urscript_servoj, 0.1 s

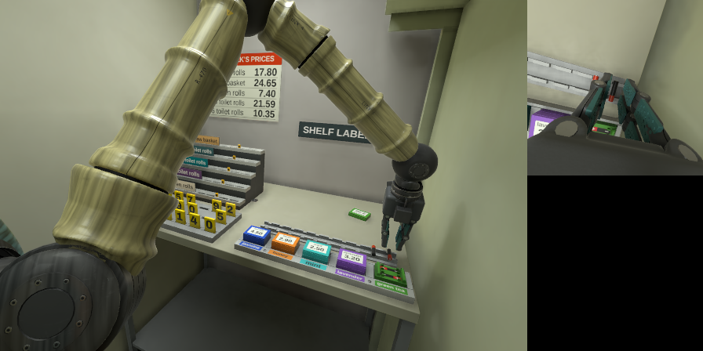R joints 152 23 -83 110 53 -45 -81, 242 -868 905, 19 -15 -97, -63 -78 0, 22. Torso joints 467. Camera -212 -368 1249, 92 -26 -30, -26 -96 4
servoj([2.6462, 0.4037, -1.4545, 1.9210, 0.9260, -0.7922, -1.4132])
rq_move(205)
set_torso([0.467])

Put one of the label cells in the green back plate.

servoj([2.6567, 0.4126, -1.4429, 1.9199, 0.9275, -0.7708, -1.4106])
rq_move(204)
